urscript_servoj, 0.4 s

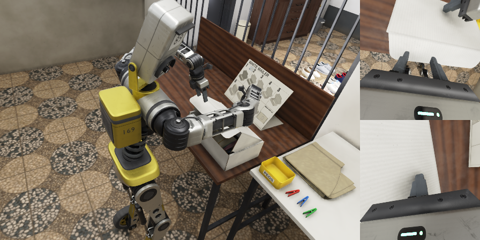R joints 88 4 -106 44 115 -66 -55, 581 2 959, 1 31 -95, 100 -2 0, 0. L joints 105 41 -96 125 85 -78 83, 397 97 1078, 29 -11 -95, -5 -99 10, 55. Torso joints 479. Base. Camera -298 -746 1824, 43 63 -64, 86 -50 8
servoj([1.5351, 0.0689, -1.8505, 0.7618, 2.0121, -1.1581, -0.9573]) # right
rq_move(255) # right
servoj([1.8268, 0.7168, -1.6840, 2.1748, 1.4809, -1.3622, 1.4453]) # left
rq_move(128) # left
set_torso([0.479])
set_base([0.000, 0.000, 0.0000])

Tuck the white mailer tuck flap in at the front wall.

servoj([1.5359, 0.0639, -1.8612, 0.7563, 2.0229, -1.1544, -0.9613]) # right
rq_move(254) # right
servoj([1.7911, 0.3574, -1.6899, 1.9549, 1.6040, -1.4579, 1.5772]) # left
rq_move(116) # left
